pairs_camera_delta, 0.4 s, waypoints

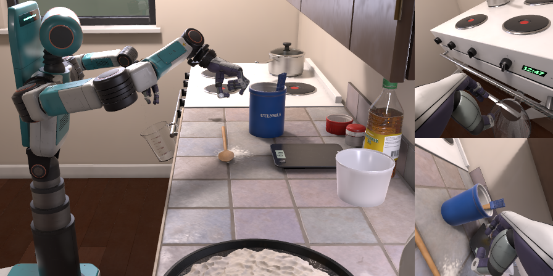R 88 -128 1557, 23 97 -2, 95 -22 20, 14, tips 17 25 104, 17 71 105, 6 36 86, -9 31 78, -18 32 70. L -241 -163 2172, 16 99 -4, -51 5 -86, 34, tips 15 -23 122, 23 -72 123, 6 -72 123, -9 -32 78, -18 -32 70. Camera 1519, -1 -93 -37

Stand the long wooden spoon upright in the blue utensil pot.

R: position x=-26 y=+79 z=-6 rotation rx=+18.0 ry=+6.1 rz=+11.2 grip=-7 thumb thumb_x=+0 thumb_y=+5 thumb_z=-1 index index_x=+1 index_y=-7 index_z=-2 middle middle_x=+0 middle_y=+0 middle_z=-1 ring ring_x=+0 ring_y=+0 ring_z=-2 little little_x=+0 little_y=+0 little_z=+1 | L: position x=+0 y=+0 z=+0 grip=+1 thumb thumb_x=+0 thumb_y=+0 thumb_z=+0 index index_x=+0 index_y=+0 index_z=+0 middle middle_x=+0 middle_y=+0 middle_z=+0 ring ring_x=+0 ring_y=+0 ring_z=+0 little little_x=+0 little_y=+0 little_z=+1
